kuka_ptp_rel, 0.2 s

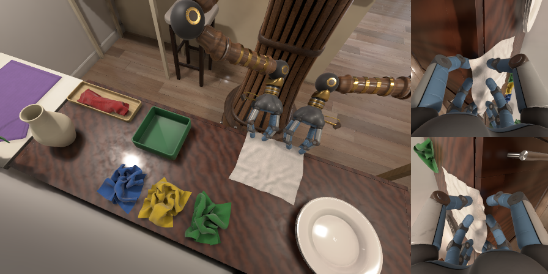R joints 22 74 -136 122 1 -91 -11, 572 -25 0, 79 5 -61, -48 68 -56, 47, tips 0 -34 178, 34 0 177, 0 33 178, -33 0 177. L joints 70 53 -135 128 -18 -73 -53, 572 134 2, 79 -7 -60, 49 67 56, 50, tips 0 35 178, 35 0 178, 0 -34 178, -35 0 178. Torso joints 354. Base. Camera 1036 -112 745, -44 -15 -88, -35 93 2

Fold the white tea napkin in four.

R: PTP_REL {A1 0.32, A2 0.22, A3 -0.12, A4 0.57, A5 -0.07, A6 -0.19, A7 -0.01}
R: GRIP(44.3)
R: SET_thumb({thumb_x 0.0, thumb_y 0.1, thumb_z -0.5})
R: SET_index({index_x -0.9, index_y 0.2, index_z -0.7})
R: SET_middle({middle_x 0.0, middle_y -3.2, middle_z -0.8})
R: SET_ring({ring_x 1.4, ring_y 0.0, ring_z -0.8})
L: PTP_REL {A1 0.24, A2 0.34, A3 -0.06, A4 0.47, A5 0.15, A6 -0.09, A7 -0.03}
L: GRIP(44.3)
L: SET_thumb({thumb_x 0.0, thumb_y -1.0, thumb_z 0.3})
L: SET_index({index_x 0.0, index_y 0.0, index_z 1.4})
L: SET_middle({middle_x 0.0, middle_y 0.0, middle_z 1.4})
L: SET_ring({ring_x -0.6, ring_y 0.0, ring_z 1.1})
